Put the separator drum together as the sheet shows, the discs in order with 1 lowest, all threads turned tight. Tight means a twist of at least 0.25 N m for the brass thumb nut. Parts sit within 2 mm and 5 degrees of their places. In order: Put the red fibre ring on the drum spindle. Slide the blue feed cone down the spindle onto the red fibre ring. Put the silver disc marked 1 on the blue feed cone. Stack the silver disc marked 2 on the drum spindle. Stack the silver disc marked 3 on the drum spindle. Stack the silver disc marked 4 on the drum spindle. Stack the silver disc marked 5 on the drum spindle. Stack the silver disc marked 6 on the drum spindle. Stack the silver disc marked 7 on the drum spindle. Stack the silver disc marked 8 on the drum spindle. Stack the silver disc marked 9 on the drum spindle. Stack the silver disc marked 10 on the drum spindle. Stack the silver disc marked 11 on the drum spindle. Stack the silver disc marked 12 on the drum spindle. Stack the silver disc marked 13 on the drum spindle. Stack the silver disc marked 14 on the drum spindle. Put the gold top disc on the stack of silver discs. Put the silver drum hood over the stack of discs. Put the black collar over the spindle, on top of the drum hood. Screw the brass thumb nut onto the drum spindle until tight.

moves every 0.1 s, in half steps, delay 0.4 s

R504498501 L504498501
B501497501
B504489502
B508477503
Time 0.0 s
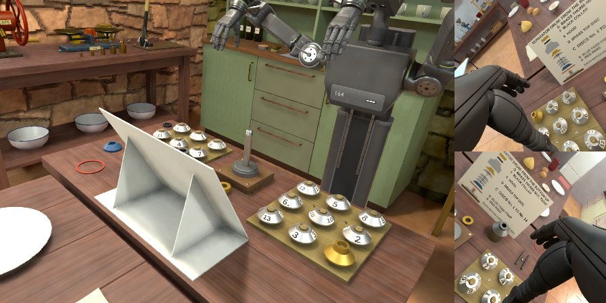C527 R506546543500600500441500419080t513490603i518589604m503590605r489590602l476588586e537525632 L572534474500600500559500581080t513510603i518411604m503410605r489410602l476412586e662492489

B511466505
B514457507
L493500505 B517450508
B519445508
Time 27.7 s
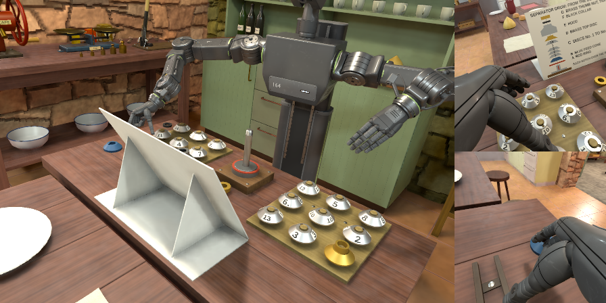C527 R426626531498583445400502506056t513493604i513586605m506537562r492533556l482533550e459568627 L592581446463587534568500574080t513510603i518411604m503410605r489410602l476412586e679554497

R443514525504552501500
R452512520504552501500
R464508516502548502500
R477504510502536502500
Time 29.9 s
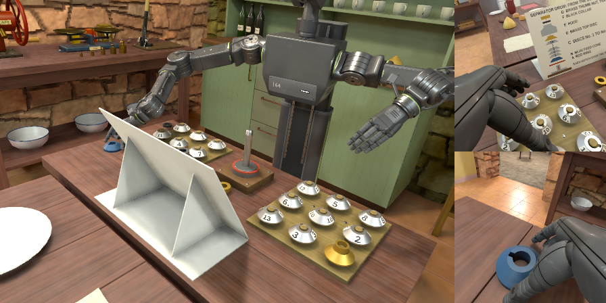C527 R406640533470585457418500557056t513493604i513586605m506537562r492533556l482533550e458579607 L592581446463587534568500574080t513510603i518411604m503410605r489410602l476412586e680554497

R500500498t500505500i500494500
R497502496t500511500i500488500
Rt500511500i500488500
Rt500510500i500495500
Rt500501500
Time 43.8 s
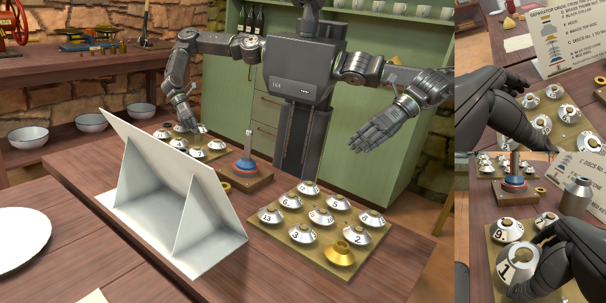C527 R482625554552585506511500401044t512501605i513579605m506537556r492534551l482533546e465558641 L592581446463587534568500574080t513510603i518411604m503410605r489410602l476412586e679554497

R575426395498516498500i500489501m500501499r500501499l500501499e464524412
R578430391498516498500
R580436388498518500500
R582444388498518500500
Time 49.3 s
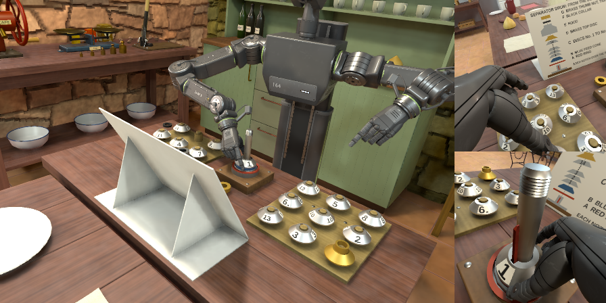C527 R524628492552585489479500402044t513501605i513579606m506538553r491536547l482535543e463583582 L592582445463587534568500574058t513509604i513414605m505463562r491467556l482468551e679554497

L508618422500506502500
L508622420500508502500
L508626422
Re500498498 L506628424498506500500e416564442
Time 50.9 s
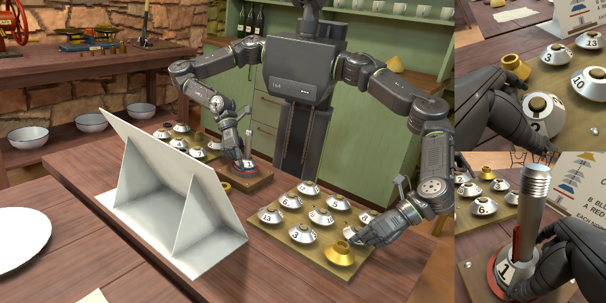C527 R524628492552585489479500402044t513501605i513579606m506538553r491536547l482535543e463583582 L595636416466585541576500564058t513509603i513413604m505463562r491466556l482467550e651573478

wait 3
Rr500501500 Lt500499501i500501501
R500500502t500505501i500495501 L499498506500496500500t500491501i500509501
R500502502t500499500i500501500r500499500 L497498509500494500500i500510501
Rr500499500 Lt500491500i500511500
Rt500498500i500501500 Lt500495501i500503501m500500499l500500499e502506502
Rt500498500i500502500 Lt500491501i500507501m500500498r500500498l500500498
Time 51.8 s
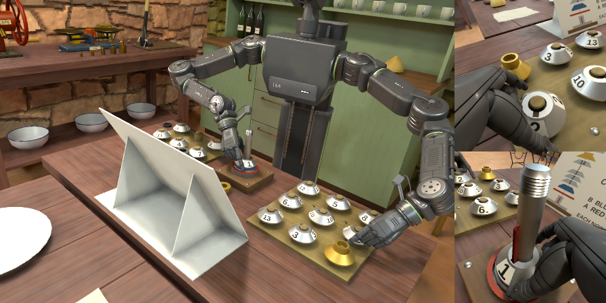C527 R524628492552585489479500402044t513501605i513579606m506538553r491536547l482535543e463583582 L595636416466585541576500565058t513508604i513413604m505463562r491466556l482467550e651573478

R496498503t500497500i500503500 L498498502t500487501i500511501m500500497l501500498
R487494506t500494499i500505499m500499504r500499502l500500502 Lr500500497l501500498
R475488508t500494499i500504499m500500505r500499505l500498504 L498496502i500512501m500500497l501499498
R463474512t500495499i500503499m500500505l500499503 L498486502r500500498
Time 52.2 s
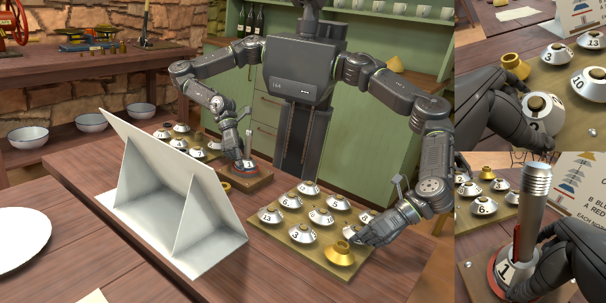C527 R524628492552585489479500402048t513499605i513581606m506538553r491535547l482535543e463583581 L595636417465585540575500566046t513501605i513421606m505463562r491466556l482467550e653573478

R452462514m500500505l501499504 L499472504t501488501m500500497r500500498l500500498
R437456524500504500500m500499504r500500502l501499503 L501450504r500500498l500500498
R425458538500506500500m500499503 L499432506500498500500
R410468557500508500500r500500502 L487420518500492500500t500488500m500500498r500500498l500500498
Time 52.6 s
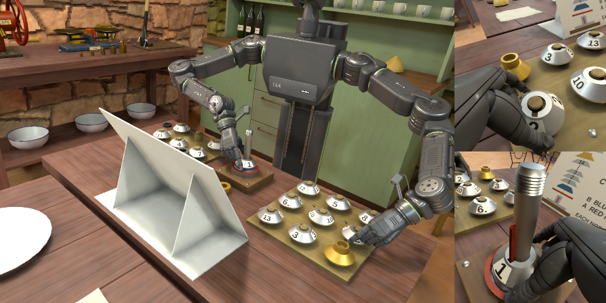C527 R522627492552585489479500402056t513493604i512585605m506537557r491534550l481534546e461582583 L595636417464584540575500566044t513500605i512422606m505463558r492466552l482466547e653573478

R396478573500510500500l500500501 L469420537500486500500
R390490586500510500500r500500502 L449422561500482500500
R387498592500510500500 L429426580500480500500m500499498r500499498l500499499
R389504596500510498500 L417434594500478500500
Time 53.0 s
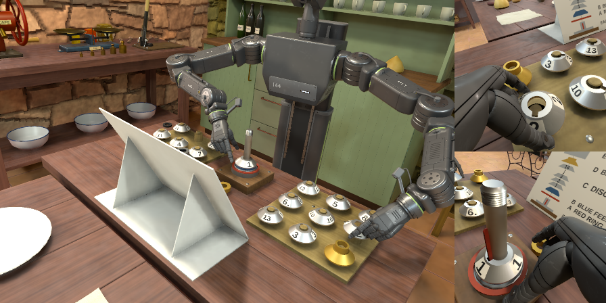C527 R512621496551585488477500403057t513491604i512586605m506536561r492534553l482533549e458576592 L594629417464585540574500567044t513499605i512422606m505463556r492466550l482466545e657569480

R390510598500510500500 L410438601500478502500
R392516598500510500500 L409444603500478502500
R394524597502508500500 L407446605500478502500e507474503
R396532597502508500500 L407450607500478502500e493476493
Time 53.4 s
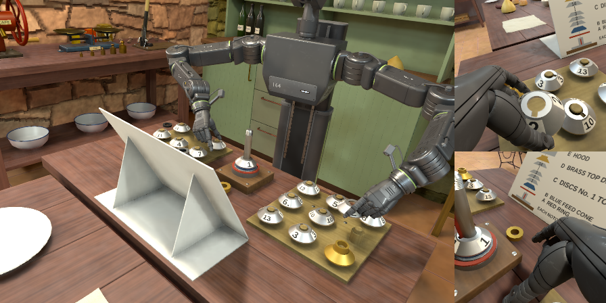C527 R495619509551585485472500404057t513491604i512586605m506536562r492534555l482533550e456570611 L586617426462585536568499574044t512499605i512422606m505463554r492466548l482466544e665562484

R399540595500510500500 L405452608500478502500e479476485
R416552582500510500500 L405456606501478504500
R437560562500510502500 L405458606501476504500
R461558538 L405460606500476502500
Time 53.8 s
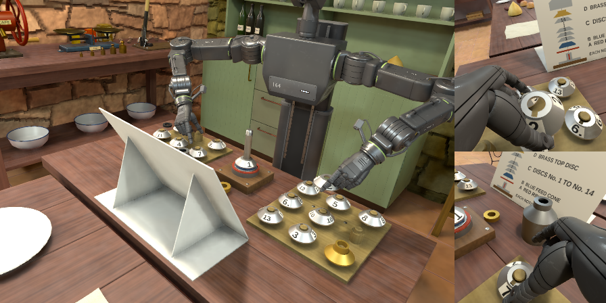C527 R478622524550585483467500406057t513491604i512586605m506536562r492534555l482533550e459565627 L572609441458585531558499581045t512499605i512422606m505462553r492466548l482465543e667558485

R481550521 L405462606500476502500
R491534509 L405464606498476502500
R499518504 L405466606500476502500e379490448
L403470608501478504500e361478453
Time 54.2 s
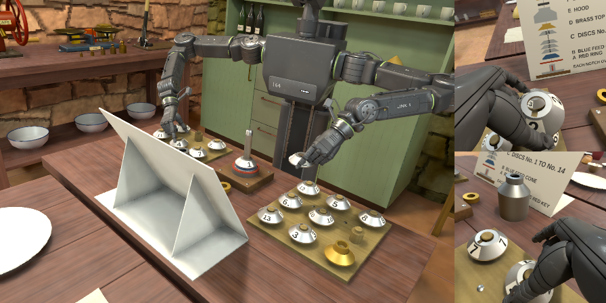C527 R465630536550585480462500407057t513491604i512586605m506536562r492534555l482533550e462564634 L557602458454585526548499588045t512499605i512422606m505462553r492466548l482465543e661556481

L405474606501478504500e346468461
L416486598500478502500e340460476
L430500582500478502500e351454491
L454520556500484500500e391460499
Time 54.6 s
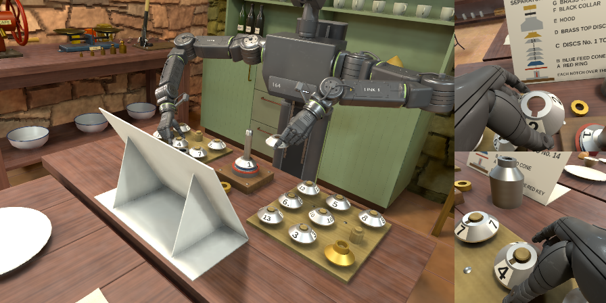C527 R463636538549585480461500408057t513491604i512586605m506536562r492534555l482533550e461564633 L540596476451585519535499594045t512499605i512422606m505462553r492466548l482465543e644554473

L476536530e432472503
L494532513500496500500e464488504
Le484494502
hold
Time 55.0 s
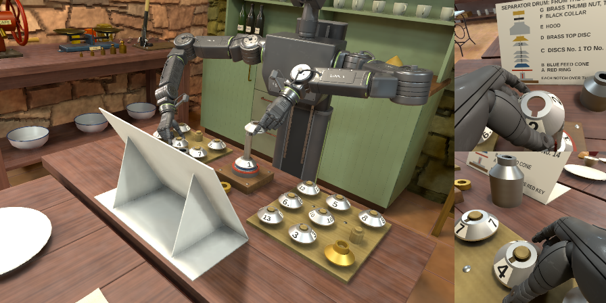C527 R463636538549585480461500408057t513491604i512586605m506536562r492534555l482533550e461565633 L528595489449585514525500597045t512499605i512422606m505462553r492466548l482465543e621548470

hold
hold
hold
hold
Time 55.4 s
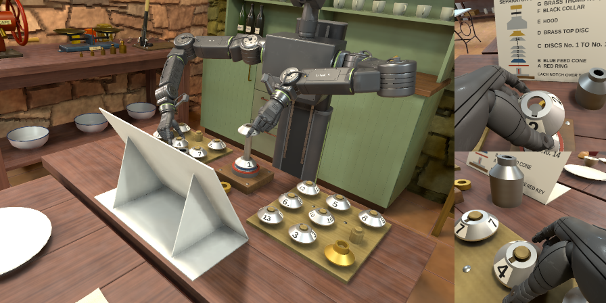C527 R463636538549585480461500408057t513491604i512586605m506536562r492534555l482533550e461565633 L526600491448585512522500597045t512499605i512422606m505462553r492466548l482465543e617546470

hold
R504498499 L504498497
L506498497
hold
R504498499
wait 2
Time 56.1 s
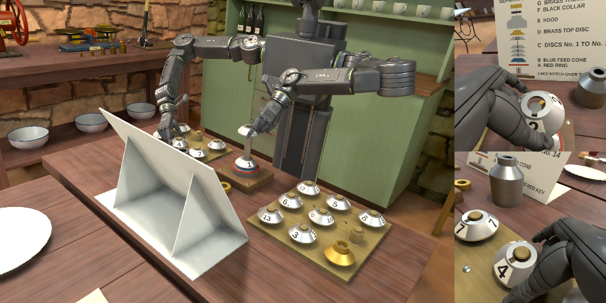C527 R463636538549585480461500408057t513491604i512586605m506536562r492534555l482533550e461565633 L526600491448585512522500597045t512499605i512422606m505462553r492466548l482465543e617546470

hold
L502504500500502500500
L502508502500504500500
L502514502
L502518502
L504524499
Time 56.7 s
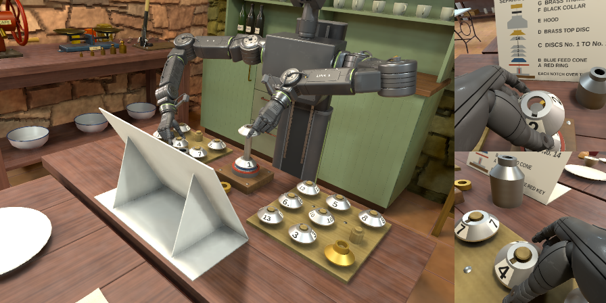C527 R464636537549585480461500408057t513491604i512586605m506536562r492534555l482533550e461565633 L527600491448585512523500597045t512499605i512422606m505462553r492466548l482465543e618546470

L504532499
L504548499
L502562502e488538498
L502572502e486540498
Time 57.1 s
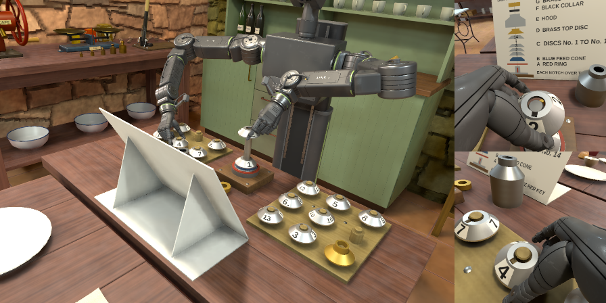C527 R464636537549585480461500408057t513491604i512586605m506536562r492534555l482533550e461565633 L527602491449585513524499597045t512499605i512422606m505462553r492466548l482465543e618548470

L502578502
L502580502
L504576501
L504562501
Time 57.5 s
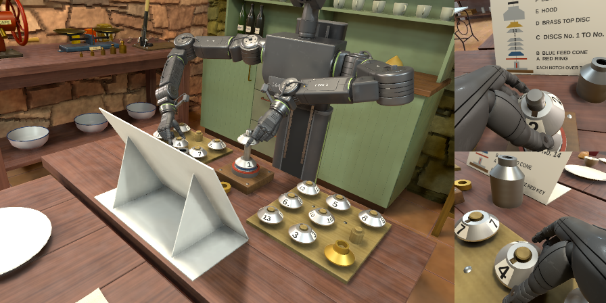C527 R464636537549585480461500408057t513491604i512586605m506536562r492534555l482533550e461565633 L527610491449585513524499597045t512499604i512422606m505462553r492466548l482465543e616554470

L504544501
hold
hold
hold
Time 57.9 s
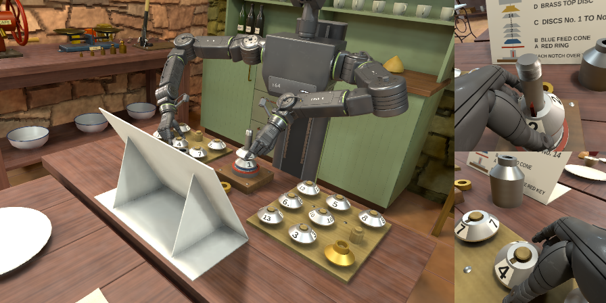C527 R464636537549585480461500408057t513491604i512586605m506536562r492534555l482533550e461565633 L527624491449585513524499597045t512499604i512422606m505462553r492466548l482465543e615562470

hold
L502500500
hold
Lt500491501i501509501r500499500
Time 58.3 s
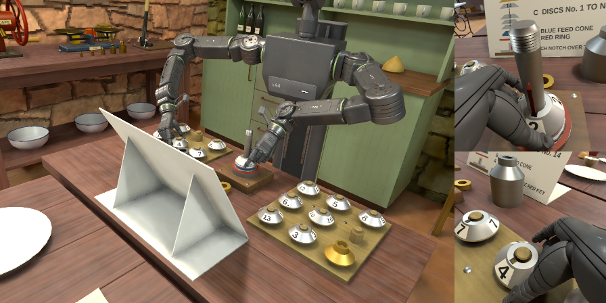C527 R464636537549585480461500408057t513491604i512586605m506536562r492534555l482533550e461565633 L527627491449585513524500597045t512499604i512422606m505462553r492466548l482465543e615564470

L502500502t500497500i500503500
Lt500501500i500499500r500501500
L502500502t500501500i500499500r500501500
Lt500502500i500498500
L502500500t500502500i500498500
L504500499t500506500i500495500m500500501r500500501l500500501e498496500
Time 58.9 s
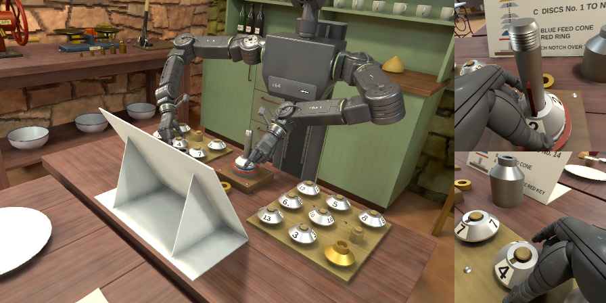C527 R464636537549585480461500408057t513491604i512586605m506536562r492534555l482533550e461565633 L527627491449585513524500597047t512501604i512420606m505462553r492466548l482465543e614564470

L514496498t500507499i500495499m500501505l500501503e510492498
L526490496i500496499m500502506r500500504e524484496
L539474492t501502499m500501506l501502503
L548460484t501501500m500500505l501501503
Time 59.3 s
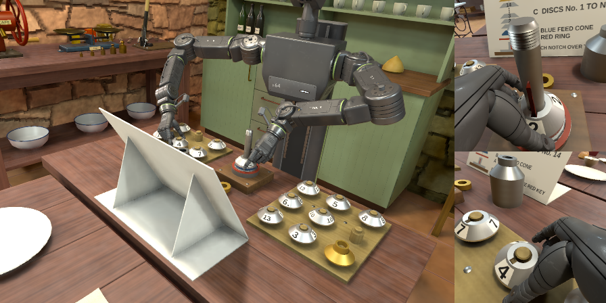C527 R464636537549585480461500408057t513491604i512586605m506536562r492534555l482533550e461565633 L527627491449585513524500597054t512506604i512415605m505462553r492466548l482465544e614564470

L556456469500502500500r500500502l501501502
L561460448500506500500e594460508
L563472421500506500500r500500502l500500502
L563480397500508500500
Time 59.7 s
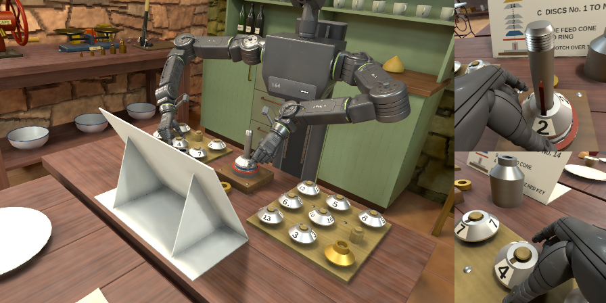C527 R464636537549585480461500408057t513491604i512586605m506536562r492534555l482533550e461565633 L531624490449585513524500597058t513509603i512413605m505464560r492466552l482467547e620561470

L558490380r500500502
L555496370500506500500e583480524
L550502367498506502500e562482521
L548506363498506502500
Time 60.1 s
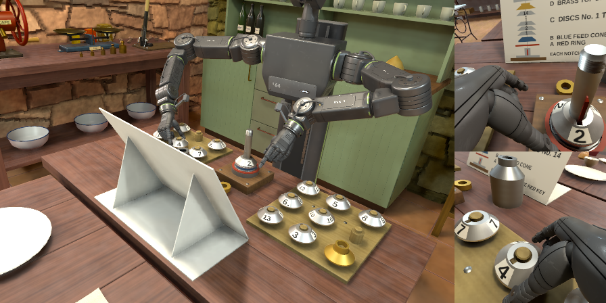C527 R464636537549585480461500408057t513491604i512586605m506536562r492534555l482533550e461565633 L540619479449585515527499596058t513509604i512413604m505463562r492466554l482467550e635556471

L546510363498506502500e530496512
L544514364500506500500e511502504
L542520366500506500500e498512498
L540524366498506500500e483512493
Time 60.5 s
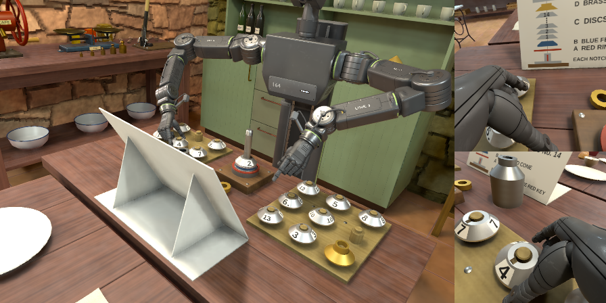C527 R464636537549585480461500408057t513491604i512586605m506536562r492534555l482533550e461565633 L549620456450585517531499595058t513509604i512413604m505463562r492466555l482467550e647553474

L536530369498506500500e470516488
L533536373496506501500e459528486
L528546390496506503500e464556487
L521552412496506503500
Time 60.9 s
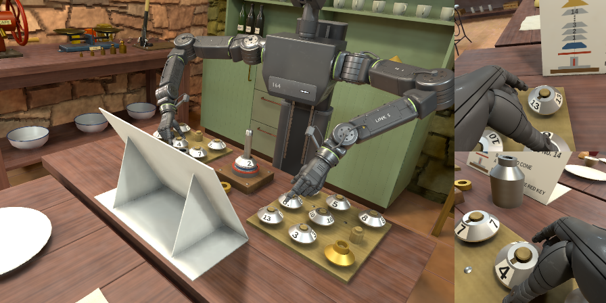C527 R464636537549585480461500408057t513491604i512586605m506536562r492534555l482533550e461565633 L554623437451585520534498594058t513509604i512413604m505463562r492466555l482467550e648553475

L515554443
L510550470
L505536491
hold
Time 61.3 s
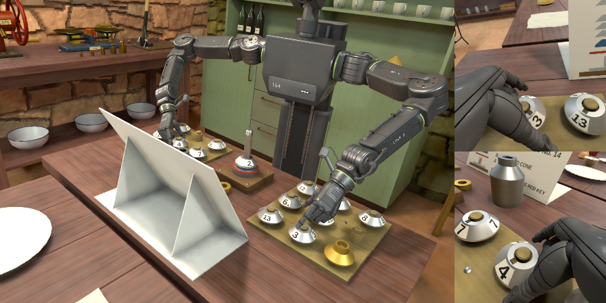C527 R464636537549585480461500408057t513491604i512586605m506536562r492534555l482533550e461565633 L559629419451585521538500593058t513509604i512413604m505463562r492466555l482467550e643560473

hold
hold
hold
hold
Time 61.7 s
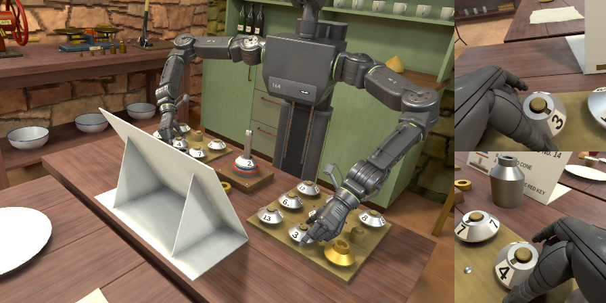C527 R464636537549585480461500408057t513491604i512586605m506536562r492534555l482533550e462565633 L560636415451585521539500592058t513509604i512413604m505463562r492466555l482467550e641567473

hold
hold
hold
L499498504
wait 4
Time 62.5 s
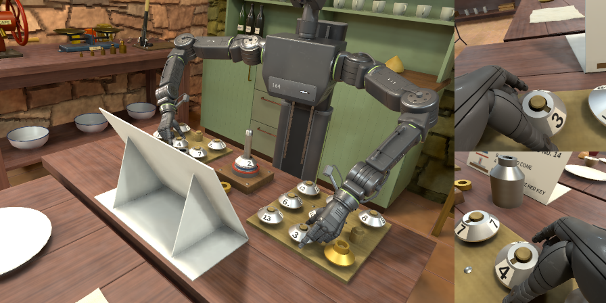C527 R464636537549585480461500408057t513491604i512586605m506536562r492534555l482533550e461565633 L560636415451585520539500592058t513509604i512413604m505463562r492466555l482467550e641567473

L498498502t500496501i501505501
L497498505500498500500t500491501i501510501
Lt500487501i500512501
Lt500495501i500503501
Lt500492501i500506501m500500498r500500498l500500498
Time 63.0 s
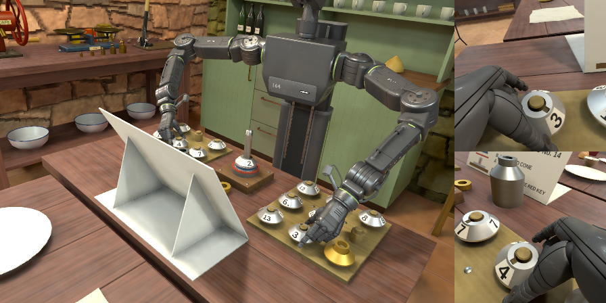C527 R464636537549585480461500408057t513491604i512586605m506536562r492534555l482533550e461565633 L559636416451585521539500592057t513509604i513414605m505463562r492466555l482467550e641567473

Lt500488501i500511501m500500497l501500498
Lt500489501r500500497
Lm500500497l501500498
L502488502r500500498
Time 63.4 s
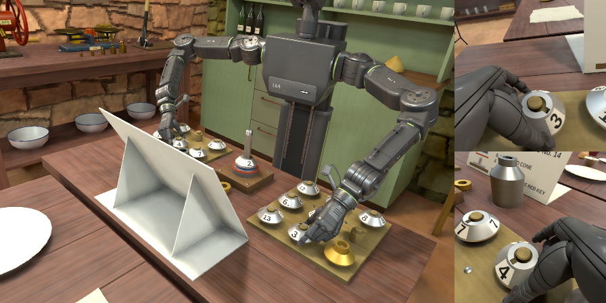C527 R464636537549585480461500408057t513491604i512586605m506536562r492534555l482533550e461565633 L559636416451585520538500593046t513502605i513421606m505463562r492466555l482467550e640566473

L502474502m500500497r500500498l500500498
L502450502r500500498l500500498
L499432506500502500500
L491418520500512500500m500500498r500500498l500500498
L482414541500524500500e521468505
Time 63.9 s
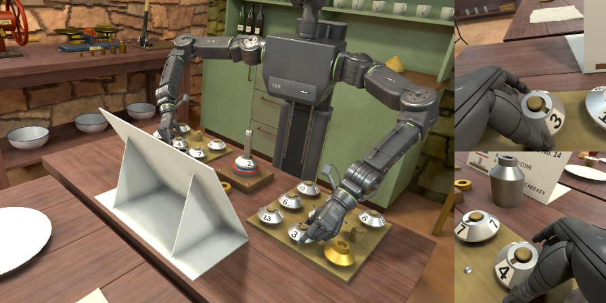C527 R464636537549585480461500408057t513491604i512586605m506536562r492534555l482533550e461565633 L559635416451585520538500592045t513500605i512423606m505463558r492466551l483467547e641565473

L467414572500534500500
L456418596500538500500m500499498r499499499l500499499
L447424615500542500500
L444428624500542500500
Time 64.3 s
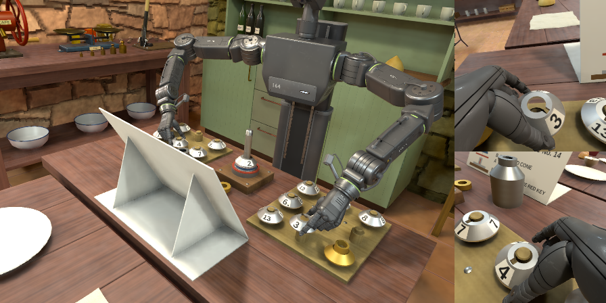C527 R464636537549585480461500408057t513491604i512586605m506536562r492534555l482533550e461565633 L558624418452585522542500591045t513500605i512423606m505463555r492466549l482467544e644560473

L441434631502542500500e498474500
L440440633502542500500i501510501r500499499l500499499e490474498
L438444635502542500500e481474495
L438448637500542500500e470474492
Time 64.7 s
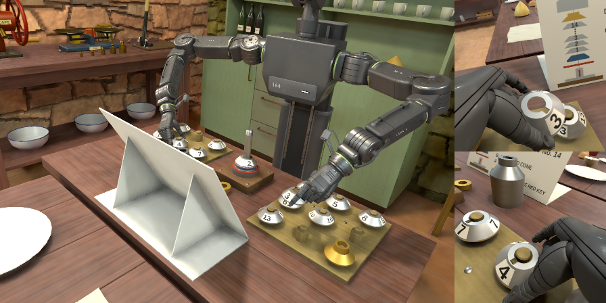C527 R464636537549585480461500408057t513491604i512586605m506536562r492534555l482533550e461565633 L552613432457585530558500581045t513500605i512423606m505462553r491466548l482466544e647555474

L438452637500542502500e464476491
L437454639502542502500
L437458639502540502500
L438464637502540500500
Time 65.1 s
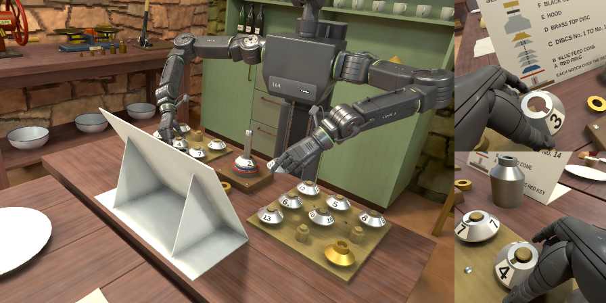C527 R464636537549585480461500408057t513491604i512586605m506536562r492534555l482533550e461565633 L541603455466585540576500565045t513500605i513423606m505462553r491465547l482465543e645551474

L445480626500540500500
L452496607500540500500
L469520572500530500500e452510491
L484534539
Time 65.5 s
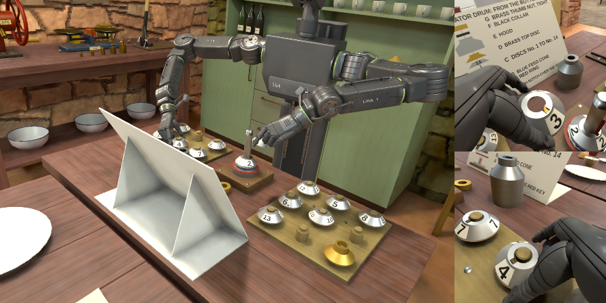C527 R464636537549585480461500408057t513491604i512586605m506536562r492534555l482533550e461565633 L533597474474585546587500549045t513500605i513423606m505462553r491465547l482465543e637547472

L497532517
L501518506502502502500
hold
hold
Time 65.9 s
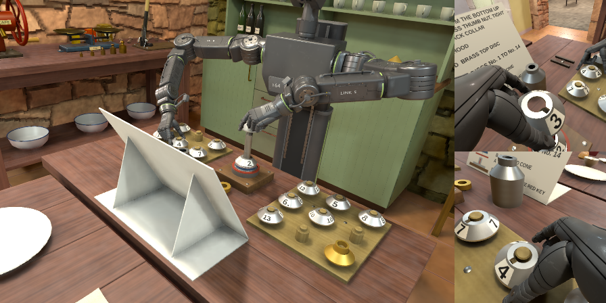C527 R464636537549585480461500408057t513491604i512586605m506536562r492534555l482533550e461565633 L526597489484585550595500531045t513500605i513423606m505462553r491465547l482465543e629548471

hold
hold
hold
hold
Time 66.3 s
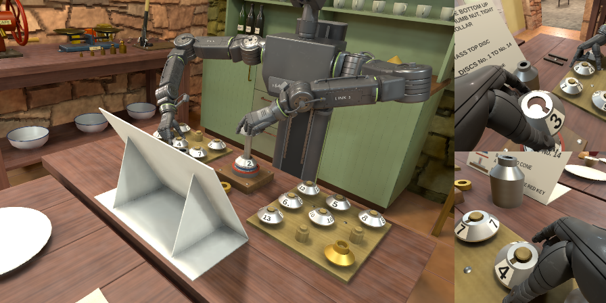C527 R464636537549585480461500408057t513491604i512586605m506536562r492534555l482533550e461565633 L525600491484585551596500530045t513500605i513423606m505462553r491465547l482465543e628549470

L504500499
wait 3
L504502501
L506506499500498500500
L506510499
L504516499
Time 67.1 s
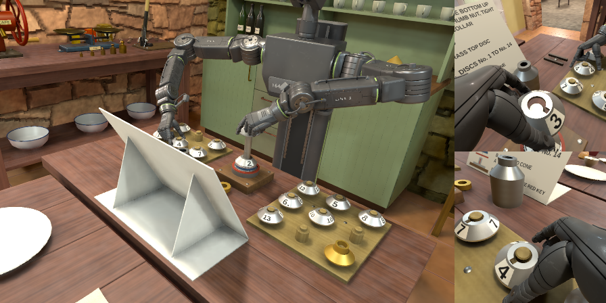C527 R464636537549585480461500408057t513491604i512586605m506536562r492534555l482533550e461565633 L525600490484585551596500530045t513500605i513423606m505462553r491465547l482465543e628549470

L502524500
L502532500
L502546502
L504560501
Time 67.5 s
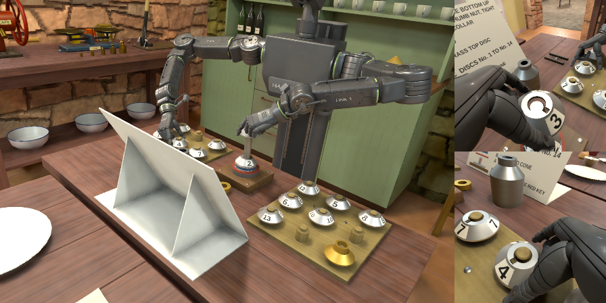C527 R464636537549585480461500408057t513491604i512586605m506536562r492534555l482533550e461565633 L526602490484585551595500530045t513500605i513423606m505462553r491465547l482465543e629550470

L504570501
L502574500e485532496
L502576500
L502574502
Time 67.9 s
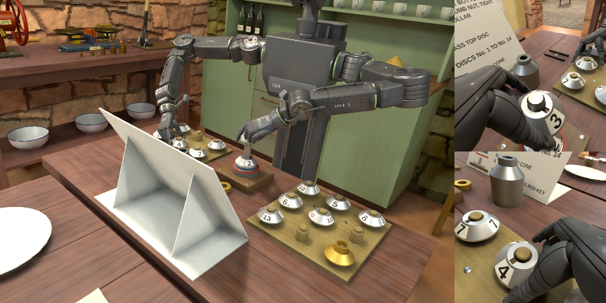C527 R464636537549585480461500408057t513491604i512586605m506536562r492534555l482533550e461565633 L526608490484585551595500530045t513500605i513423606m505462553r491465547l482465543e628553470

L502558502
L502542502
hold
hold
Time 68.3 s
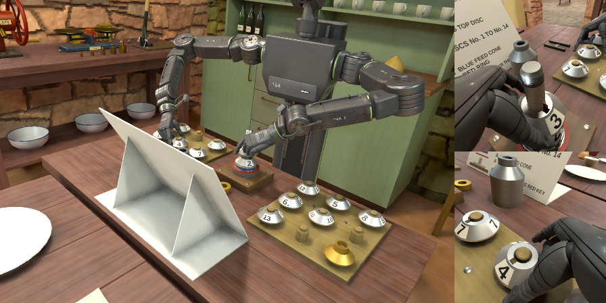C527 R464636537549585480461500408057t513491604i512586605m506536562r492534555l482533550e461565633 L526621490484584551595500530045t513500605i513423606m505462553r491465547l482465543e626559470

hold
hold
hold
R506498499t500508501i500494501 L502500502t500495500i500505500
